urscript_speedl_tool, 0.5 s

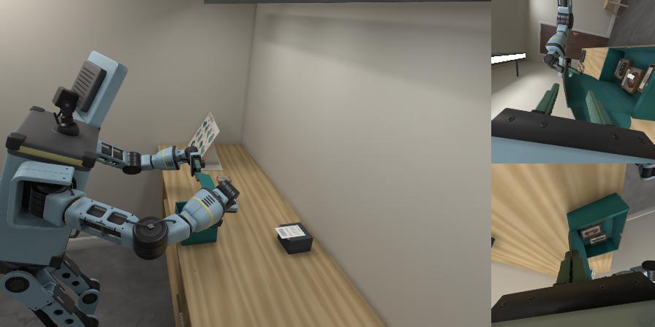R -29 733 1117, -10 81 58, -99 -2 -14, 2. L -150 688 1372, 29 3 -96, 4 100 4, 52. Base. Camera 1754, 4 41 91, 99 -10 0

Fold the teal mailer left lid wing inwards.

speedl(in_tool([0.000, 0.000, 0.000, 0.00, 0.00, 0.00]), a=5) # right
rq_move(255) # right
speedl(in_tool([-0.004, -0.005, -0.099, -0.60, 0.52, 1.08]), a=5) # left
rq_move(134) # left
set_base([0.000, 0.000, 0.000])
